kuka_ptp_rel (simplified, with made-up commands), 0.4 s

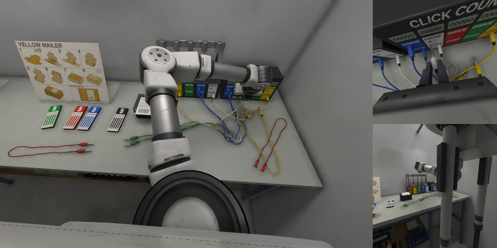R joints -23 104 102 104 110 70 92, 794 -235 86, 51 -1 -86, -1 -100 1, 14. Torso joints 603. Base. Head 4 54. Camera 243 5 585, 59 4 -81, 6 -100 0

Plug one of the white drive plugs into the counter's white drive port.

PTP_REL {A1 0.47, A2 -0.37, A3 0.00, A4 -2.83, A5 -1.10, A6 -0.62, A7 2.55}
GRIP(0.1)
